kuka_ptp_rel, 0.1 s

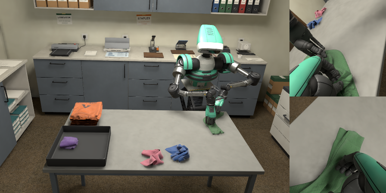R joints 61 32 -46 88 53 -100 53, 541 -146 33, -46 19 -86, 85 -19 -50, 51, tips 14 14 124, 21 80 125, 4 81 125, -13 80 122, -28 83 110. L joints 85 31 -90 112 57 -55 33, 441 -66 30, 0 0 -100, -58 81 0, 0, tips 17 -45 122, 19 -60 126, 4 -56 125, -13 -51 122, -28 -53 109. Torso joints 216. Base. Camera 1999 -1075 1012, -87 23 -44, 24 97 3

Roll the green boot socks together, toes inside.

R: GRIP(53.1)
L: PTP_REL {A1 0.29, A2 0.47, A3 -0.11, A4 -0.68, A5 1.99, A6 0.92, A7 -2.96}
